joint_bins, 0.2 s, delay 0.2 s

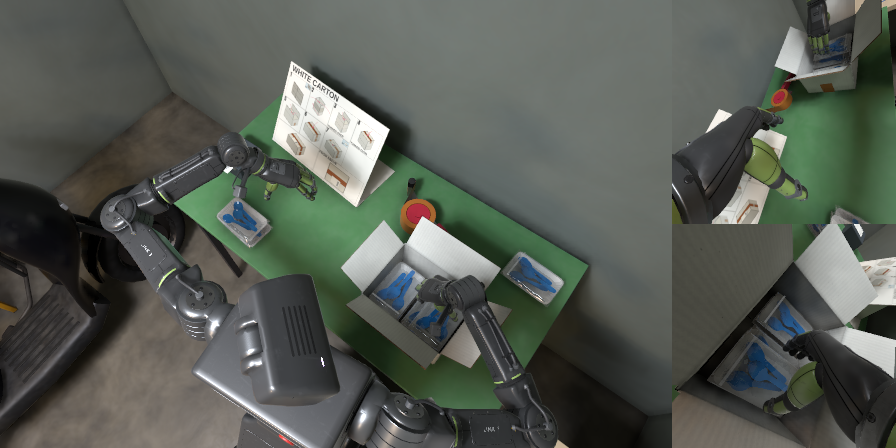R joints 39 49 -47 120 67 -84 -28, 382 -185 116, 5 -30 -95, 17 94 -29, 86, tips 15 -3 124, 21 97 125, 4 97 125, -13 98 121, -28 98 106. L joints 74 77 -65 111 107 -67 -29, 421 286 267, 0 0 -100, -50 86 0, 96, tips 15 15 122, 21 -106 124, 4 -109 124, -13 -110 120, -28 -107 101. Torso joints 452. Base. Camera -23 -200 1311, 37 28 -89, 50 -86 -7

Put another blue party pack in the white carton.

144 126 134 131 143 112 136 228 128 128 128 128 128 128 128 128 128 128 128 128 128 128 128 128 128 128 128 128 128 128 255 128 128 128 128 128 128 128 128 128 128 128 128 128 128 128 128 128 128 128
